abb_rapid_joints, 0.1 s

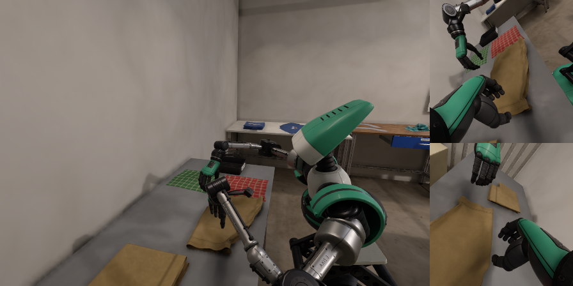R joints 105 47 -79 94 105 -66 -19, 565 -97 160, -1 1 -100, 42 91 1, 42, tips 15 19 124, 21 75 125, 4 76 125, -12 76 122, -28 78 109. L joints 79 56 -46 112 103 -84 -28, 468 142 161, 0 0 -100, -17 99 0, 42, tips 15 -18 125, 21 -75 126, 4 -75 126, -12 -76 122, -27 -78 109. Torso joints 163. Base. Camera 347 833 681, 20 -94 -29, -98 -21 -1
T_ROB_R: MoveAbsJ [105.4,47.4,-79.3,94.3,104.6,-66.4,-18.7], vmax, fine, tool0;
T_ROB_R: g_MoveTo 41.5;
T_ROB_R: Set_thumb [14.7,18.7,124.5];
T_ROB_R: Set_index [21.2,74.9,125.1];
T_ROB_R: Set_middle [4.2,75.6,125.3];
T_ROB_R: Set_ring [-12.2,75.8,122.0];
T_ROB_R: Set_little [-27.5,78.2,109.0];
T_ROB_L: MoveAbsJ [78.6,55.8,-45.9,111.6,103.1,-84.1,-27.8], vmax, fine, tool0;
T_ROB_L: g_MoveTo 42.1;
T_ROB_L: Set_thumb [15.1,-18.0,124.6];
T_ROB_L: Set_index [21.0,-75.2,125.5];
T_ROB_L: Set_middle [4.2,-75.0,125.8];
T_ROB_L: Set_ring [-12.2,-75.9,121.9];
T_ROB_L: Set_little [-27.5,-77.9,109.3];
Set_torso [163.0];
Set_base [0.0,0.0,0.0];

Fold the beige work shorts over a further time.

T_ROB_R: MoveAbsJ [105.4,47.8,-79.2,94.8,104.6,-66.4,-18.6], vmax, fine, tool0;
T_ROB_R: g_MoveTo 41.4;
T_ROB_R: Set_thumb [14.5,18.6,124.5];
T_ROB_R: Set_index [21.1,75.0,125.1];
T_ROB_R: Set_middle [4.2,75.0,125.6];
T_ROB_R: Set_ring [-12.2,75.6,122.0];
T_ROB_R: Set_little [-27.5,78.1,109.0];
T_ROB_L: MoveAbsJ [78.7,55.8,-45.9,112.0,103.1,-84.0,-27.5], vmax, fine, tool0;
T_ROB_L: g_MoveTo 41.6;
T_ROB_L: Set_thumb [15.2,-18.3,125.1];
T_ROB_L: Set_index [21.0,-75.9,125.2];
T_ROB_L: Set_middle [4.2,-74.8,125.3];
T_ROB_L: Set_ring [-12.3,-75.4,121.9];
T_ROB_L: Set_little [-27.4,-78.1,109.7];
Set_base [8.2,2.4,0.1];
